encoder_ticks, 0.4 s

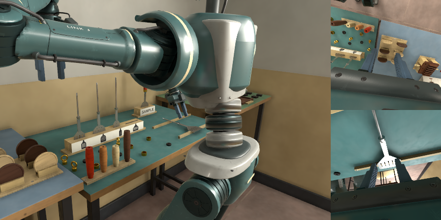R joints 48 60 -67 77 83 -100 18, 362 -428 74, -48 3 -88, -7 -100 0, 42. L joints 115 79 -90 125 109 -107 44, 322 329 381, 0 0 -100, 8 100 0, 42. Torso joints 424. Base. Camera -313 681 502, 56 -78 -30, -80 -59 4
2599,2732,1290,2920,2990,912,2257,42,3361,2952,1026,3472,3284,826,2547,42,424,0,0,2048

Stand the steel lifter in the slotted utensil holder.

2596,2715,1283,2890,2983,909,2246,42,3361,2952,1026,3472,3285,825,2547,42,424,0,0,2048
